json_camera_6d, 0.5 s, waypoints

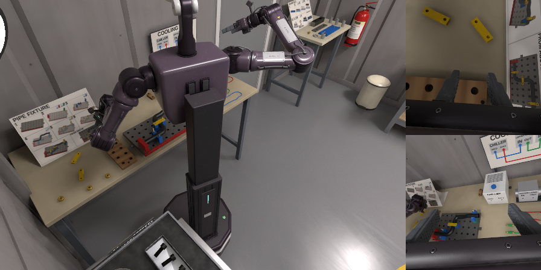R 143 -571 1380, -82 14 56, 50 -32 80, 110. L -607 -10 1448, -42 86 30, -69 -52 51, 44. Base. Camera 1126, 0 -71 -70
{"right": {"position": [0.143, -0.571, 1.380], "rotation": [-0.294, -0.936, -0.191, 0.499, -0.321, 0.805], "gripper": 0.110}, "left": {"position": [-0.607, -0.010, 1.448], "rotation": [-0.595, -0.010, -0.803, -0.685, -0.515, 0.515], "gripper": 0.044}, "base": [0.000, 0.000, 0.000]}

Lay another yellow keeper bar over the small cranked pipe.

{"right": {"position": [0.143, -0.571, 1.380], "rotation": [-0.294, -0.936, -0.193, 0.499, -0.323, 0.804], "gripper": 0.110}, "left": {"position": [-0.722, 0.073, 1.411], "rotation": [-0.192, 0.149, -0.970, -0.972, -0.167, 0.167], "gripper": 0.044}, "base": [0.000, 0.000, 0.000]}
